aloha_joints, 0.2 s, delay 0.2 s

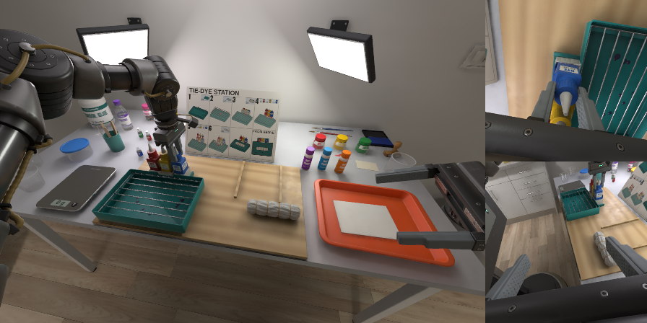R joints 44 74 -10 141 -51 33 -85, 354 -220 301, 13 90 -42, 99 -13 3, 110. L joints 114 21 -131 68 -68 32 -143, 642 303 133, 0 0 -100, -99 14 0, 30. Torso joints 604. Camera 134 9 559, 76 8 -65, 11 -99 0
[1.981, 0.371, -2.290, 1.191, -1.180, 0.554, -2.495, 0.28, 0.772, 1.295, -0.171, 2.460, -0.886, 0.577, -1.491, 1.00, 0.604]

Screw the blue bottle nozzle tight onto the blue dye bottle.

[1.980, 0.368, -2.294, 1.185, -1.177, 0.558, -2.505, 0.41, 0.774, 1.293, -0.172, 2.460, -0.887, 0.577, -1.491, 1.00, 0.604]
